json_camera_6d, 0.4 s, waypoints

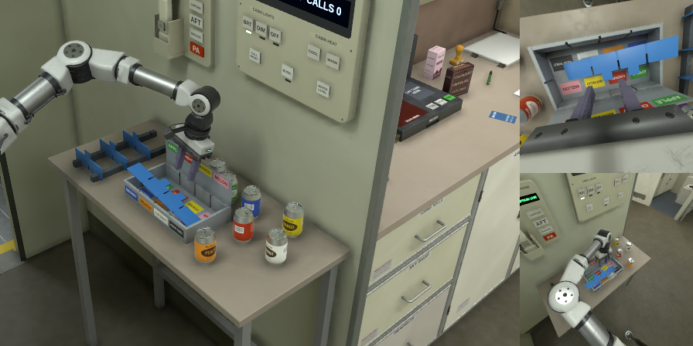R -204 -7 1829, -28 79 54, -69 -56 46, 44. Base. Camera 1152, 4 -83 -56
{"arm": {"position": [-0.204, -0.007, 1.829], "rotation": [-0.670, 0.243, -0.702, -0.686, -0.564, 0.459], "gripper": 0.044}, "base": [0.000, 0.000, 0.000]}

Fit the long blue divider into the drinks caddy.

{"arm": {"position": [-0.221, 0.064, 1.890], "rotation": [-0.672, 0.259, -0.694, -0.688, -0.565, 0.455], "gripper": 0.044}, "base": [0.000, 0.000, 0.000]}
